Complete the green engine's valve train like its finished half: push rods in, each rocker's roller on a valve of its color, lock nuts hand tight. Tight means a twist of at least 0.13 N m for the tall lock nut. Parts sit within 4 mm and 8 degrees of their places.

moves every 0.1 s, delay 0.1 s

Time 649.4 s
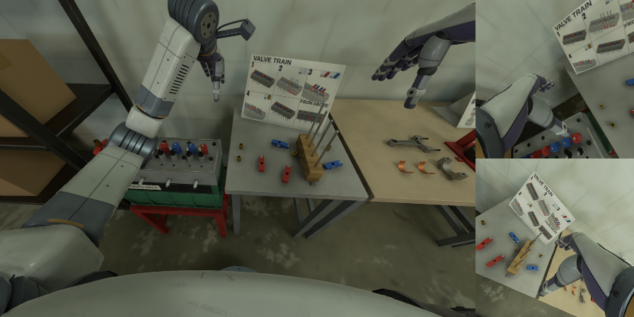C551 R585540333500600500505500600096t515488623i521606624m504606625r487607622l472604602e627500238 L486562376500600500495500400096t515512623i521394624m504394625r487393622l472396602e436572320 E503551

hold
Rm500498500
Ri498500500m500481499r500489501l500498501
Ri496500500m500456485r500458494l502476507
Ri495500500m502445462r502437467l506446496
Rm502460457r503450448l507440468
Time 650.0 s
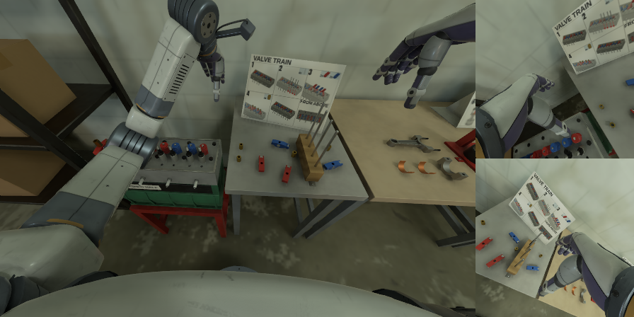C551 R585540333500600500505500600080t515488623i517606624m504560608r488561613l474576609e627500238 L486562376500600500495500400096t515512623i521394624m504394625r487393622l472396602e436572320 E503551

Ri498500500m502483470l505463455
Rl501490465
Rm500499494l500500486
Rm500500495r500501495l500501494
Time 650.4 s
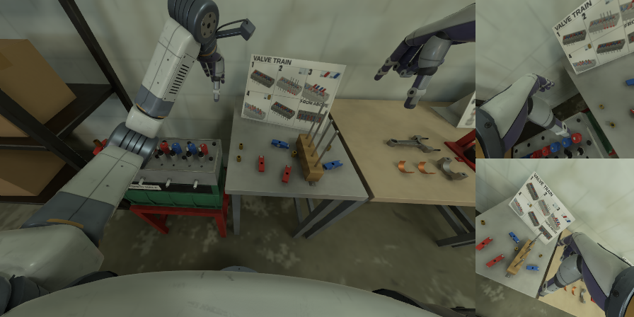C551 R585540333500600500505500600071t515488623i515605624m506543578r490539571l478539563e627500238 L486562376500600500495500400096t515512623i521394624m504394625r487393622l472396602e436572320 E503551

B500503501
B500513504
B500525507
B500537511
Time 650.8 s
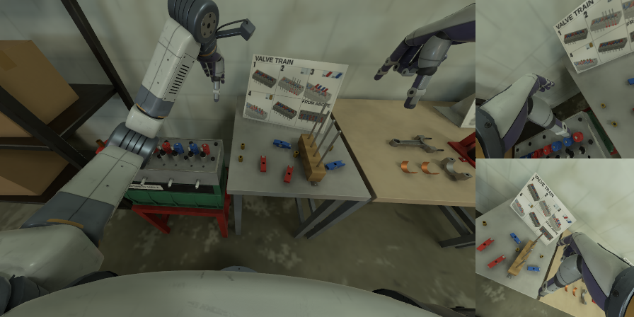C551 R584541333499600500505500600072t515488623i515606624m506543574r490540566l479539560e625500238 L486562376499600500495500400096t515512623i521394624m504394625r487393622l472396602e434573320 E503551

B501548514
B502556517
B502561518
B503564519
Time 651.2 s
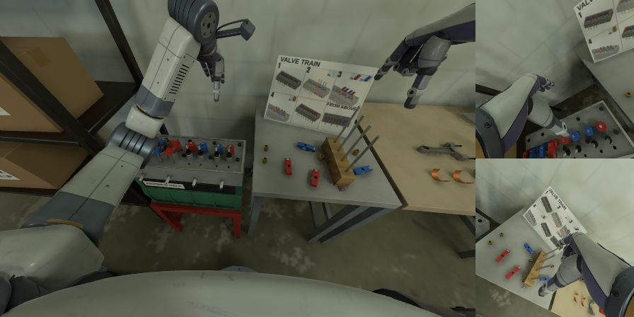C551 R585540333500600500505500600072t515488623i515606624m506543574r490540566l479539560e627500238 L486562376500600500496500400096t515512623i521394624m504394625r487393622l472396602e435572320 E503551

B504563518
B504560518
B505556517
B505548514
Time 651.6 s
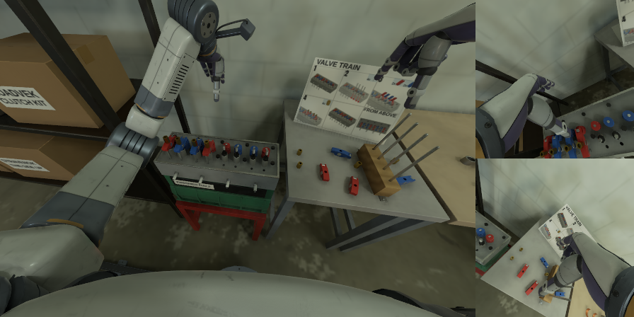C551 R585540333500600500505500600072t515488623i515606624m506543574r490540566l479539560e627500238 L486562376500600500495500400096t515512623i521394624m504394625r487393622l472396602e436573320 E503551

B505538511
B504528508
B502516505
hold
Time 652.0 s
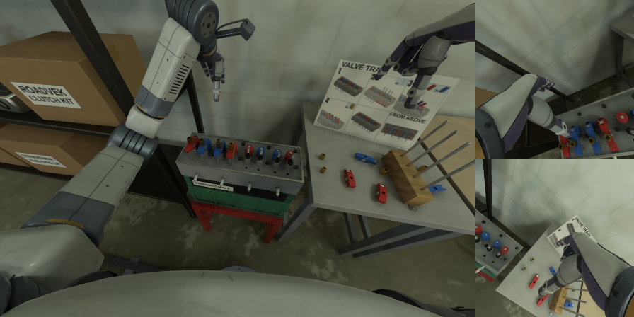C551 R585540333501600500505500600072t515488623i515606624m506543574r490540566l479539560e628500237 L487563376500600500495500400096t515512623i521394624m504394625r487393622l472396602e437573320 E503551

hold
hold
hold
hold
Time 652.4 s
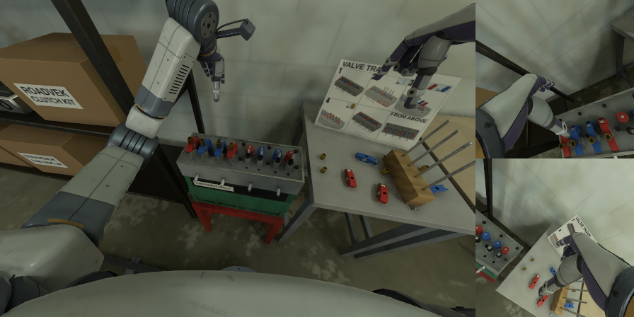C551 R585540333500600500505500600072t515488623i515606624m506543574r490540566l479539560e626500238 L486562376500600500495500400096t515512623i521394624m504394625r487393622l472396602e435572320 E503551

B500500500 E499500
E484496
E456489
E422481
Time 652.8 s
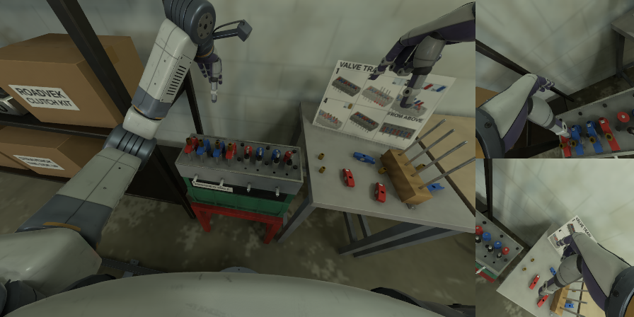C550 R578540338500600500499500600072t515488623i515606624m506543574r490540566l479539560e626500245 L478563374500600500502500400096t515512623i521394624m504394625r487393622l472396602e430573316 E500550

E393474
E380471
E384472
E404477
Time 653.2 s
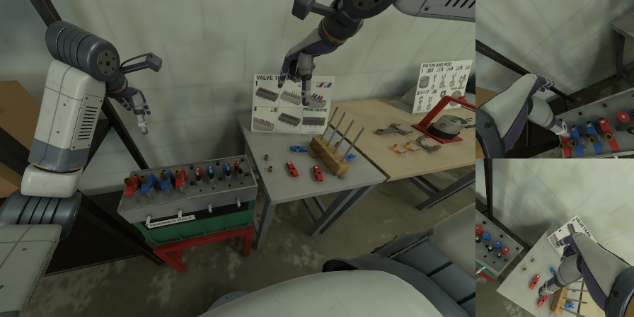C544 R521543359500600500453500588072t515488623i515606624m506543574r490540566l479539560e606502299 L415565346500600500547500412096t515512623i521394624m504394625r487393622l472396602e400575272 E472543

E439485
L500500500
hold
hold
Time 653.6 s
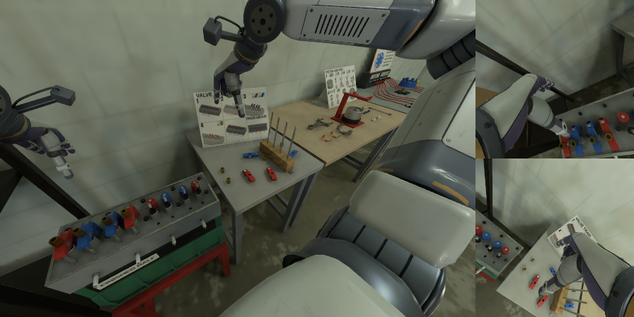C541 R494544360500600500436500577072t515488623i515606624m506543574r490540566l479539560e589503318 L392566324500600500565500424096t515512623i521394624m504394625r487393622l472396602e393576249 E460540

hold
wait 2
Rt500504501i500496501 L499498486500507500500e488499485
Rt500512501i500489501 L499496472500514500500e476496469
Rt500512501i500487501 L498495462500517500500e470494458
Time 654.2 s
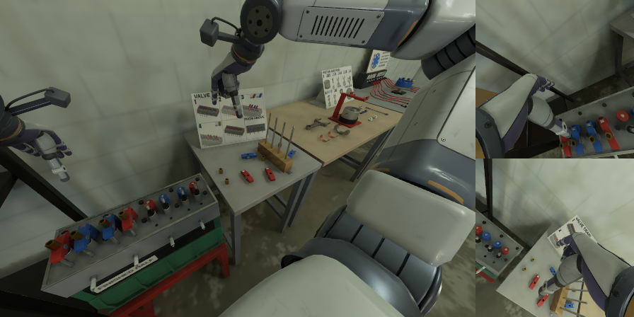C541 R493544360500600500436500577067t515490624i515602625m506543574r490540566l479539560e589503318 L392566320500600500559500420096t515512623i521394624m504394625r487393622l472396602e388576242 E460540

Rt500513500i500487500 L498494459500519500500e471492454
Rt500512500i500487500 L498494460500520500500e474491452
Rt500513500i500487500 L499494460500520499500e477489450
Rt500513500i500487500 L499495460500519499500e481488450
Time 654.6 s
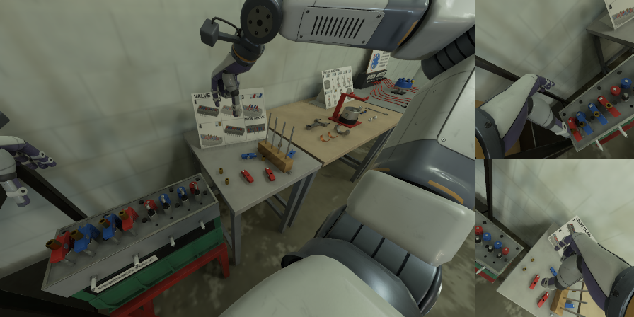C541 R493544360500600500436500577041t515507624i515584625m506543574r490540566l479539560e589504318 L391563304499600500535501406096t515512623i521394624m504394625r487393622l472396602e377572223 E460540

Rt500511500i500488500 L499494459500520499500e485488450
Rt500509500i500488500 L499494459500520500500e490493455
Rt500509500i500491500 L498495460500519500500e494499460
Rt500509500i500496500 L498495460499519499500
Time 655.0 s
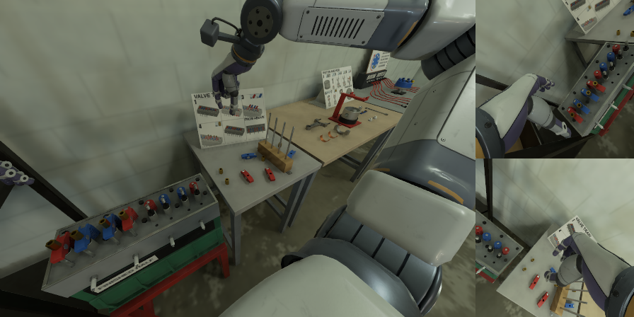C541 R493544360500600500436500577018t515522624i516568625m506543574r490540566l479539560e589504319 L391561285499600501504501400096t515512623i521394624m504394625r487393622l472396602e372569204 E460540

Rt500502499i500496499 L498495460499520499500
Rt501514496i502483495m500500498r500500498l500500498 L499495460500520500500
Rt500505499i500495499m500501500r500500499l501500500 L499495459500520500500
Rt501518495i502486495m500500498r500500498l500500498 L498494459499519500500e502494464
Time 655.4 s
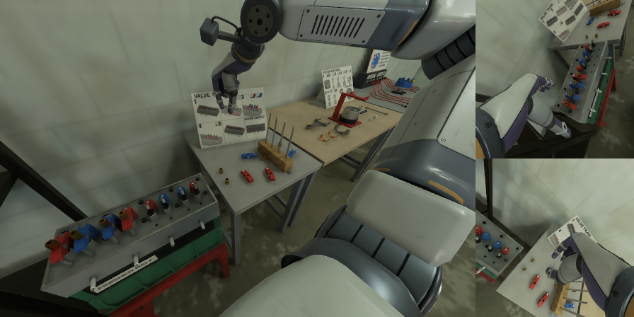C541 R493544360500600500436500577003t516532623i517557623m506543573r490540565l478539559e589503318 L391559270499600501479501402096t515512623i521394624m504394625r487393622l472396602e373570190 E460540

Rt500498501i499504502m500500501r500500501l500500501 L498495461499519499500e503490464
Rt499493502i498509503 L498495466499517499500
L499497473499513500500
L499498485500508500500
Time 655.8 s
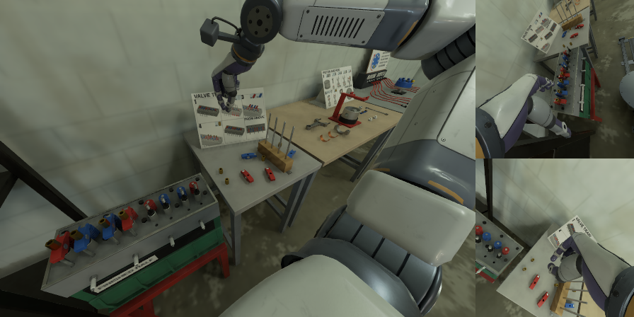C541 R493544360500600500436500577005t515532623i516561625m506544574r490540566l479539559e589503319 L390557255500600500455500411096t515512623i521394624m504394625r487393622l472396602e374567178 E460540

L499500494
Ri500501500 L500500498
hold
hold
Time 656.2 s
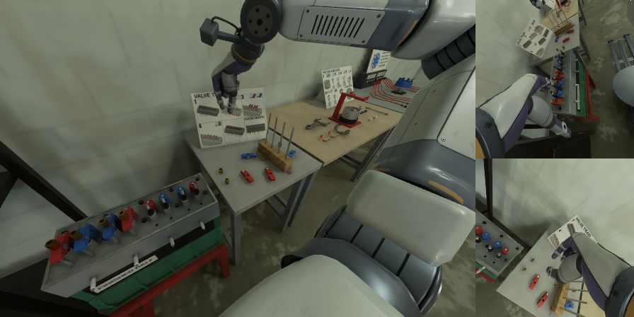C541 R493544360500600500436500577010t515528624i515564625m506544574r490540566l479539560e589503318 L390556252500600500451500413096t515512623i521394624m504394625r487393622l472396602e374567177 E460540

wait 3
R502499502
R506498504501501500500
R510496506501502500500e506501496
R514494508501502500500e508501494
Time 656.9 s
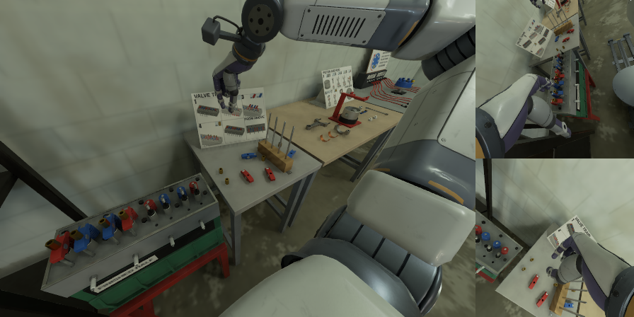C541 R496543361500600501437499577010t515528624i515564625m506544574r490540566l479539560e590504318 L390556252500600500451500413096t515512623i521394624m504394625r487393622l472396602e374567177 E460540

R518492510502502500500e510503493 L500500499
R522492512502503500500e513505492
R525492514502504501500e514507491
R529491515502504501500e515508490
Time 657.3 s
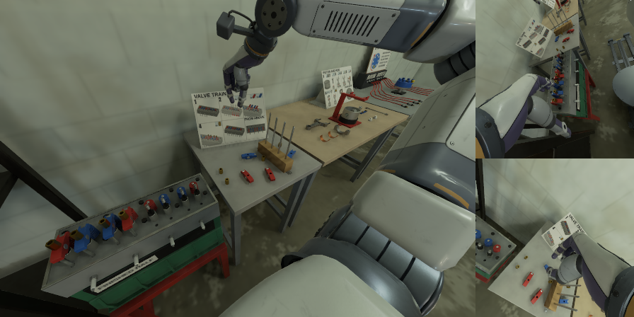C541 R504540366499600503440497580010t515528624i515564625m506544574r490540566l479539560e596506315 L390557252500600500451500413096t515512623i521394624m504394625r487393622l472396602e374567176 E460540

R533491515502504500500e517510489
R536492515502504500500e518512489
R539494515502503501500e518514489
R541495515501503501500e518516489
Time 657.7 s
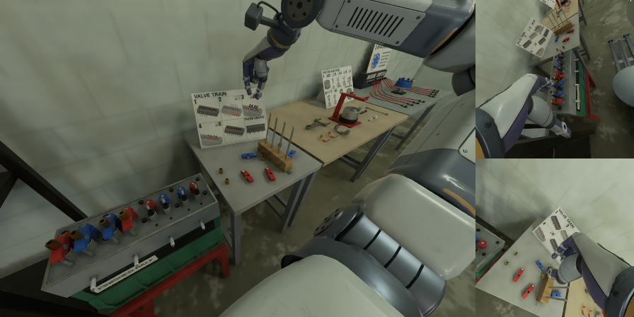C541 R517537372499600506444494583010t515528624i515564625m506544574r490540566l479539560e603512310 L390557252500600500451500413096t515512623i521394624m504394625r487393622l472396602e374567176 E460540

R541498514501503501500e517518491
R541501513500503501500e517520491
R541503512e515521493
R539506511499501501500
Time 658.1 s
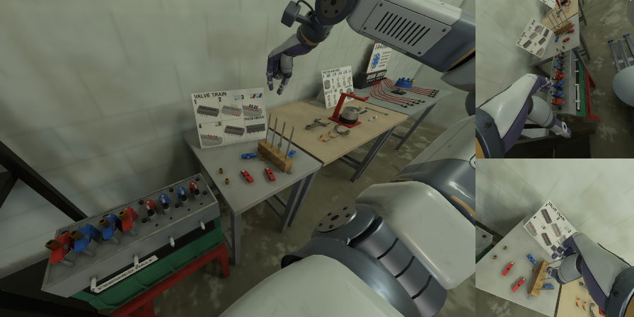C541 R535536378496600507448492585010t515528624i515564625m506544574r490540566l479539560e611521306 L390557252500600500451500413096t515512623i521394624m504394625r487393622l472396602e374567176 E460540

R537510510499500501500
R534513510498499501500e511525498
R531514509498498501500e509526500
R527516509498497501500e506527504
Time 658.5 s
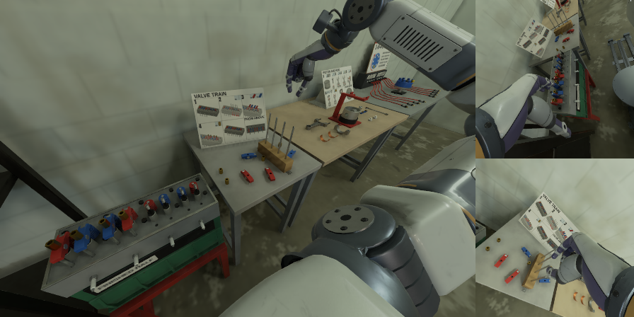C541 R550541382494600504447493585010t515528624i515564625m506544574r490540566l479539560e616532305 L390557252500600500451500413096t515512623i521394624m504394625r487393622l472396602e374567176 E460540

R522518508498496500500e504525505
R517518508498495500500e502524507
R514518508498494500500e500524509
R510517507498493500500e498521510
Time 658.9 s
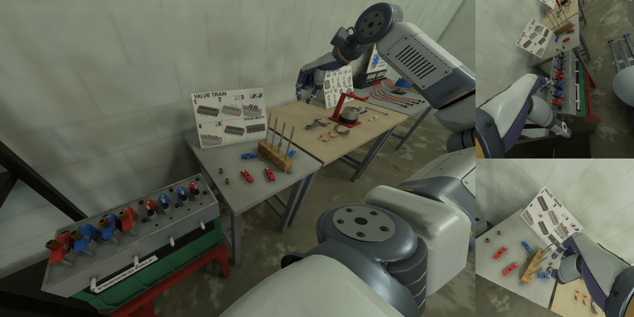C541 R559548386492600501442495581010t515528624i515564625m506544574r490540566l479539560e617543308 L390557252500600500451500413096t515512623i521394624m504394625r487393622l472396602e374567176 E460540

R506516507499492499500e497519510
R503515507499492499500e496517511
R501513507499492499500e495513511
R500511507500492499500e495511511
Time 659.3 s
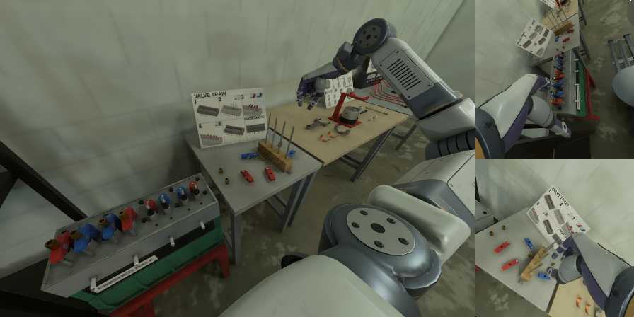C541 R562555389493600498431497573010t515528624i515564625m506544574r490540566l479539560e615550312 L390556252500600500451500413096t515512623i521394624m504394625r487393622l472396602e374567176 E460540

R498509506500492498500e494510512
R497507505501492498500e494509512
R496506505501492498500e494506511
R497504505501493498500e494505510
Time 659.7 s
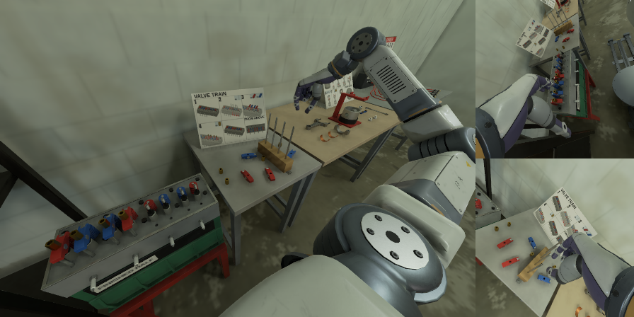C541 R561558392496600498423498564010t515528624i515564625m506544574r490540566l479539560e613553317 L390556252500600500451500413096t515512623i521394624m504394625r487393622l472396602e374567177 E460540

R497502505501494498500e494503509 Le500501503
R497502504500495498500e495503508 Le501498498
R497501503501495499500
R498501502501496499500
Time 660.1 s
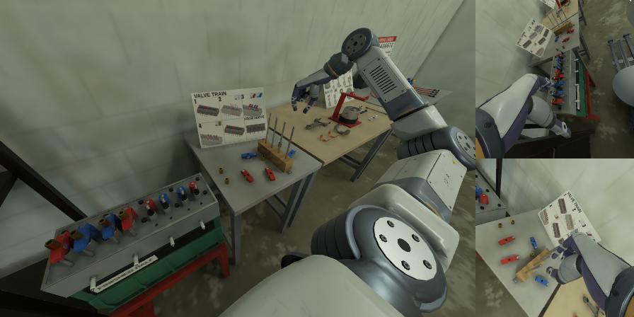C541 R559560393498600499419499558010t515528624i515564625m506544574r490540566l479539560e610554320 L390557252500600500451500413096t515512623i521394624m504394625r487393622l472396602e374567176 E460540

R499501502500497499500
R498500502500497499500
hold
hold
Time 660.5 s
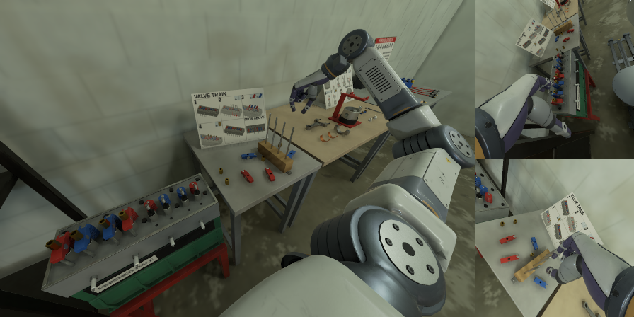C541 R559560394500600500416500554010t515528624i515564625m506544574r490540566l479539560e609554321 L390557252500600500451500413096t515512623i521394624m504394625r487393622l472396602e374567176 E460540

hold
R500510500
R500520500
R500523500e506506491
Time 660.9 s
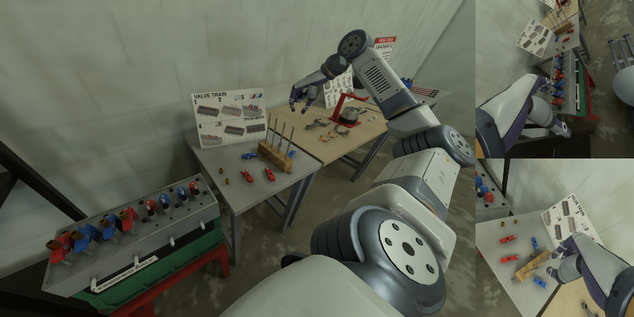C541 R559564394500600500416500554010t515528624i515564625m506544574r490540566l479539560e611555319 L390557252500600500451500413096t515512623i521394624m504394625r487393622l472396602e374567176 E460540

R500520500e504505493
R500517500e503505494
R500513500
R500509500
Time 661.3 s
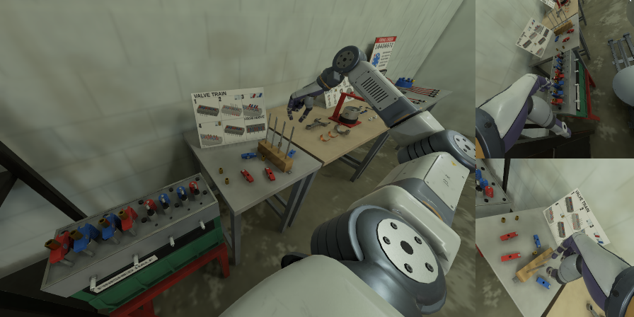C541 R559571394500600500416500554010t515528624i515564625m506544574r490540566l479539560e612556317 L390556252500600500451500413096t515512623i521394624m504394625r487393622l472396602e374567177 E460540

R500505500
hold
hold
R500501500
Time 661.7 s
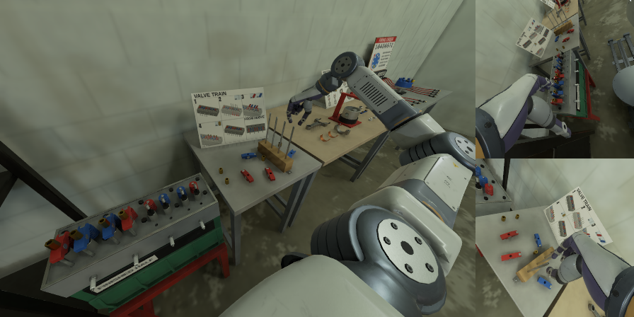C541 R559572394500600500416500554010t515528624i515564625m506544574r490540566l479539560e613556317 L390556252500600500451500413096t515512623i521394624m504394625r487393622l472396602e374567177 E460540

hold
hold
hold
R499508501
R498516501
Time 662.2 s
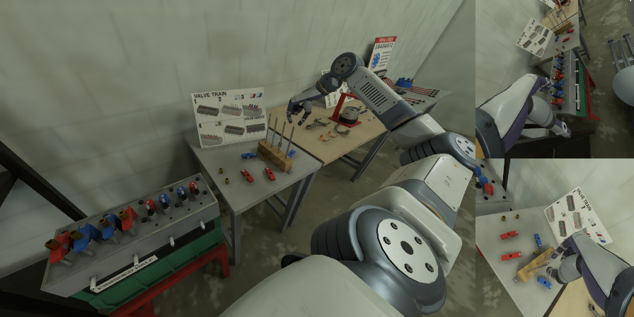C541 R559573394500600500416500554010t515528624i515564625m506544574r490540566l479539560e613556316 L390556252500600500451500413096t515512623i521394624m504394625r487393622l472396602e374567177 E460540

R499518501
R500515500
R500509500
hold
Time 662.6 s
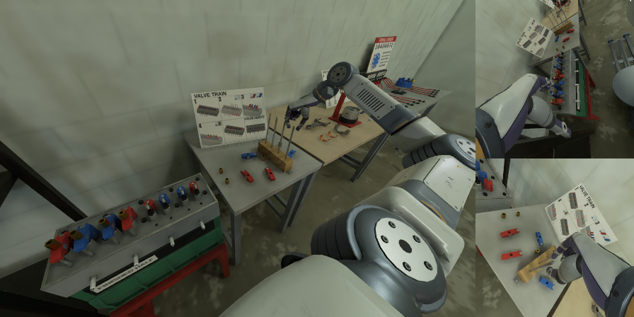C541 R558580394500600499416500554010t515528624i515564625m506544574r490540566l479539560e614557315 L390556252500600500451500413096t515512623i521394624m504394625r487393622l472396602e374567177 E460540

hold
Rt500504500i500495500
hold
Rt500504500i500495500
Rt500503500i501495500
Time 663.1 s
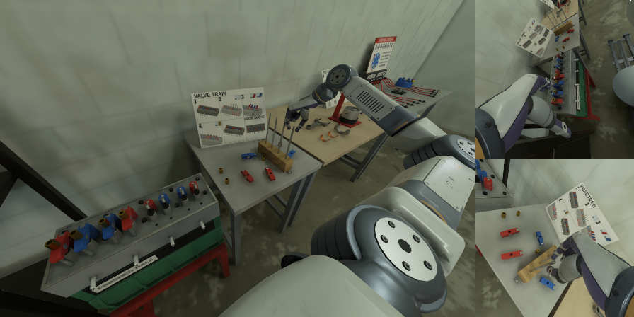C541 R558580394500600500416500554005t515532624i516560626m506544574r490540566l479539560e614557315 L390556252500600500451500413096t515512623i521394624m504394625r487393622l472396602e374567177 E460540

Rt500503500i501495500
Rt500503500i501495500
Rt500504500i500495500
Rt500501500i500498499
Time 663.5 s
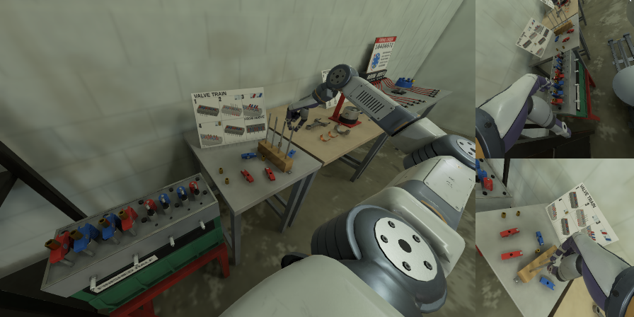C541 R558580394500600500416500554000t515535624i516555626m506544574r490540566l479539560e614557315 L390556252500600500451500413096t515512623i521394624m504394625r487393622l472396602e374567177 E460540

Rt501504498i501494497m500500499r500500499l500500499
Rt501506498i501492497m500500497r500500497l501500497
Rt501510498i501493497
Ri501492498m500500497r500500497l501500497
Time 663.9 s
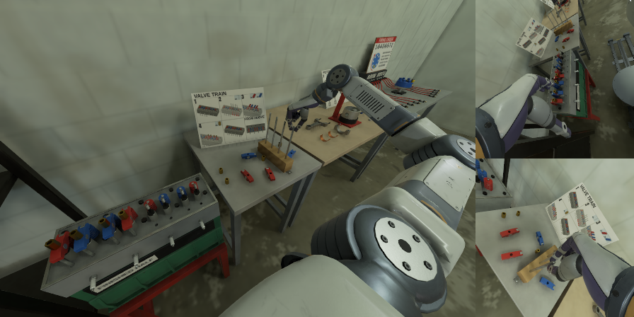C541 R558580394500600500416500554000t515535624i516553626m506544572r490540564l479539558e614557315 L390556252500600500451500413096t515512623i521394624m504394625r487393622l472396602e374567177 E460540

Rm500500497r500500497l500500498
Ri502490497m500500497r500500497l500500498
Rm500500497r500500497l500500498
hold
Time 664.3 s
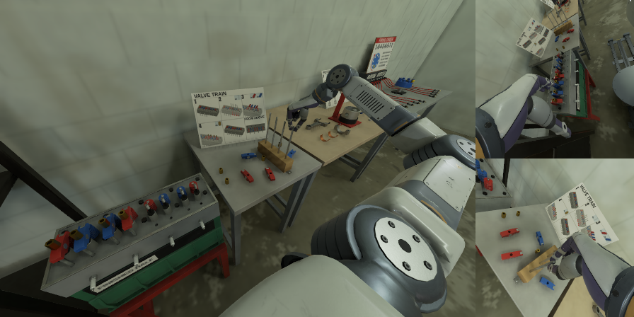C541 R558580394500600500416500554000t515536625i517554626m506544568r490540560l479539554e614557315 L390556252500600500451500413096t515512623i521394624m504394625r487393622l472396602e374567177 E460540

R500500500i501491497m500500497r500501498l500501498
R500499500
R500496501
R500492502m500501499r499501499l500501499
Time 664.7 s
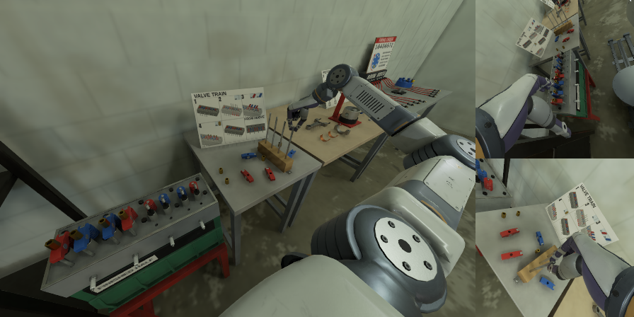C541 R558579394500600500416500554000t515536625i516554626m506544565r491541558l479540553e614557315 L390556252500600500451500413096t515512623i521394624m504394625r487393622l472396602e374567177 E460540

R500487502
R501481501
R501473501
R500465501
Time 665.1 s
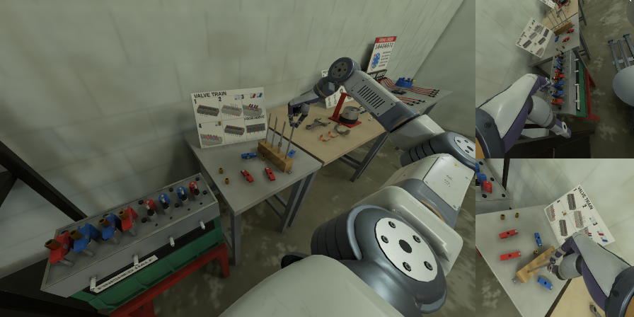C541 R559573395500600500416500554000t515536625i516554626m506545564r490541558l478541552e612556317 L390556252500600500451500413096t515512623i521394624m504394625r487393622l472396602e374567177 E460540

R497460500500499499500
R495458498
R491458495500498500500
R487461491500496500500
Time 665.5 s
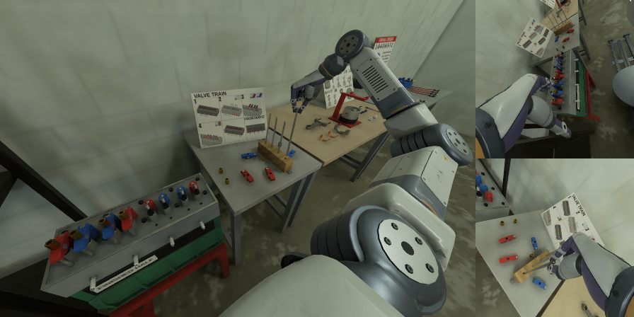C541 R557556395500600500415500553000t515536625i516554626m506545564r490541558l478541552e606552324 L390556252500600500451500413096t515512623i521394624m504394625r487393622l472396602e374567177 E460540

R480469487500495500500
R472477483500493500500
R465484478500491500500
R460491475500490499500e492493505
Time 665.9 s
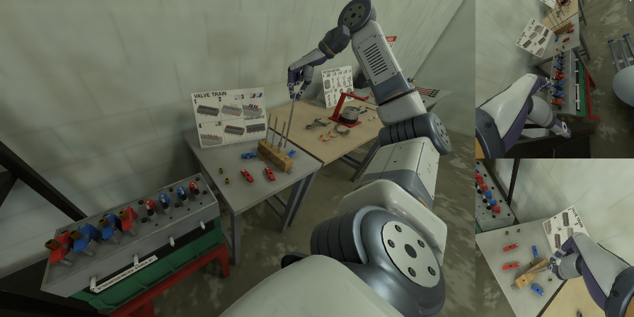C541 R547544389500600500411500545000t515536625i516554626m506545564r490541558l478541552e601549330 L390556252500600500451500413096t515512623i521394624m504394625r487393622l472396602e374567177 E460540

R456497473500489500500
R454499471500488500500
R453502470499488500500
R452502470499488501500
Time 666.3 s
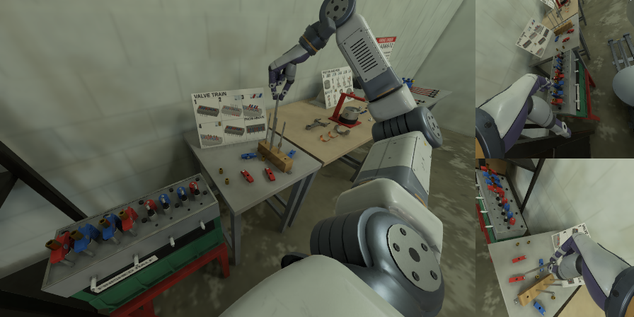C541 R529543377501600501405501530000t515536625i516554626m506545564r490541558l478541552e598547333 L390557252500600500451500413096t515512623i521394624m504394625r487393622l472396602e374567176 E460540

R452503470499488501500
R452503469500487500500
R452502469500487500500e480488513
R452502470500488501500
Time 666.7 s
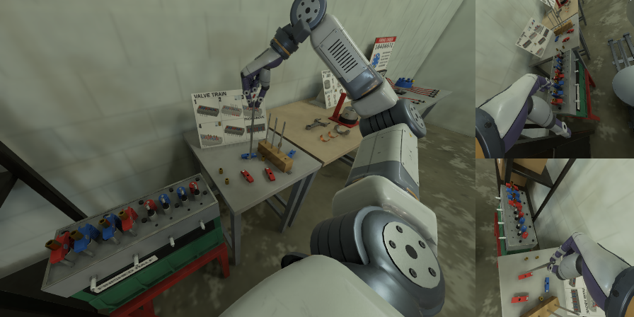C541 R508544363501600500401501512000t515536625i516554626m506545564r490541558l478541552e590544338 L390557252500600500451500413096t515512623i521394624m504394625r487393622l472396602e374567176 E460540

R452502470500488501500
R452503470499488500500
R452502470499488500500
R452502470500488501500
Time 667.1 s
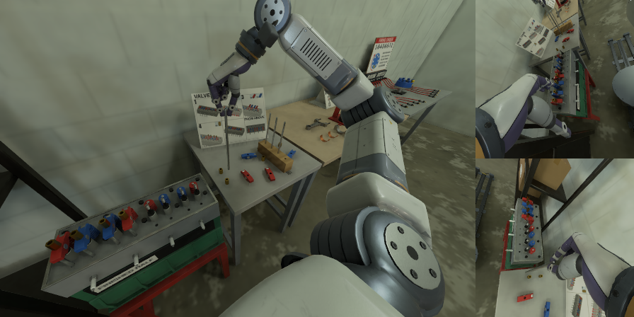C541 R485545349501600500400501492000t515536625i516554626m506545564r490541558l478541552e577539345 L390557252500600500451500413096t515512623i521394624m504394625r487393622l472396602e374567176 E460540

R452502469500488501500e462490513
R452502469500488501500e459488511
R452502470500488501500e456489509
R452503470500488500500e455490507
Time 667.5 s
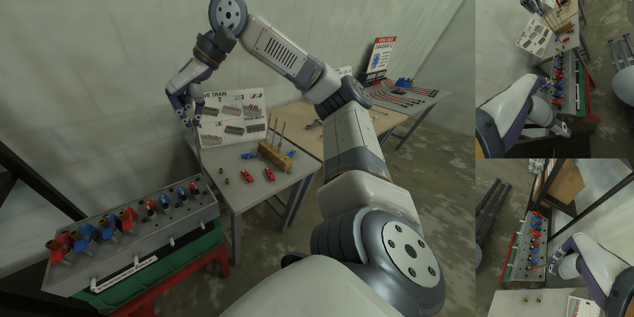C541 R465546336500600500403500474000t515536625i516554626m506545564r490541558l478541552e559535350 L390557252500600500451500413096t515512623i521394624m504394625r487393622l472396602e374567176 E460540

R453504470500488500500
R455505471500488501500
R459508474500489501500
R462512476499490500500
